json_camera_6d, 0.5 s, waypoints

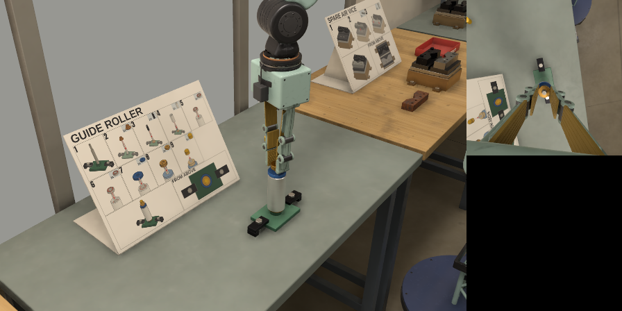R 106 9 1233, 2 86 52, 51 44 -74, 30. Camera 816, -1 -86 -52
{"arm": {"position": [0.106, 0.009, 1.233], "rotation": [0.860, -0.275, 0.429, 0.510, 0.437, -0.741], "gripper": 0.030}}

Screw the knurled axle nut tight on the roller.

{"arm": {"position": [0.106, 0.009, 1.232], "rotation": [0.861, -0.274, 0.429, 0.509, 0.438, -0.741], "gripper": 0.041}}
